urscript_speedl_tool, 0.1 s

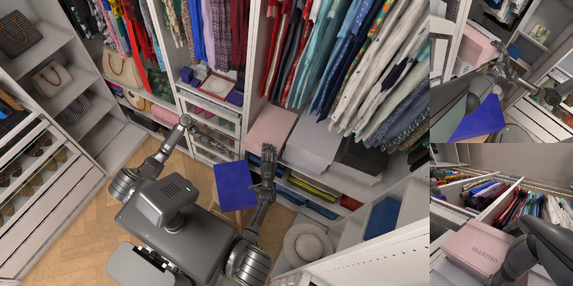R 216 1258 691, 11 9 99, -8 -99 10, 107, tips 19 -14 147, 25 111 150, 4 110 150, -15 108 145, -33 116 126. L -102 1264 665, 4 44 -90, -99 -9 -9, 35, tips 66 -123 88, 32 -171 115, 6 -182 121, -21 -172 116, -47 -144 105. Camera 2107, -4 86 51, 100 5 0

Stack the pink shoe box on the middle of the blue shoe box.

speedl(in_tool([0.026, -0.008, -0.131, 0.05, 0.17, 0.02]), a=5) # right
rq_move(51) # right
set_thumb([0.000, 0.000, 0.000]) # right
set_index([0.000, 0.000, 0.000]) # right
set_middle([0.000, 0.000, 0.000]) # right
set_ring([0.000, 0.000, 0.000]) # right
set_little([0.000, 0.000, 0.000]) # right
speedl(in_tool([0.020, -0.094, 0.015, 0.00, 0.09, 0.02]), a=5) # left
rq_move(176) # left
set_thumb([0.000, 0.000, 0.000]) # left
set_index([0.000, 0.000, 0.000]) # left
set_middle([0.000, 0.000, 0.000]) # left
set_ring([0.000, 0.000, 0.000]) # left
set_little([0.000, 0.000, 0.000]) # left
